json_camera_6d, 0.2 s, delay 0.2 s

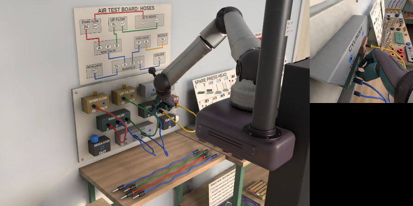R 11 21 1501, -48 62 63, 74 -10 66, 5, tips 14 29 125, 17 55 123, 6 44 74, -10 40 66, -22 39 59. Base. Camera 1604, 0 -94 -35
{"arm": {"position": [0.011, 0.021, 1.501], "rotation": [-0.468, -0.782, 0.411, 0.744, -0.097, 0.661], "gripper": 0.005, "thumb": [0.014, 0.029, 0.125], "index": [0.017, 0.055, 0.123], "middle": [0.006, 0.044, 0.074], "ring": [-0.010, 0.040, 0.066], "little": [-0.022, 0.039, 0.059]}, "base": [0.000, 0.000, 0.000]}

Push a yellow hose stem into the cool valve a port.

{"arm": {"position": [0.023, 0.033, 1.496], "rotation": [-0.467, -0.778, 0.420, 0.748, -0.094, 0.657], "gripper": 0.020, "thumb": [0.015, 0.029, 0.125], "index": [0.009, 0.086, 0.127], "middle": [0.006, 0.044, 0.074], "ring": [-0.010, 0.040, 0.066], "little": [-0.021, 0.039, 0.059]}, "base": [0.000, 0.000, -0.001]}
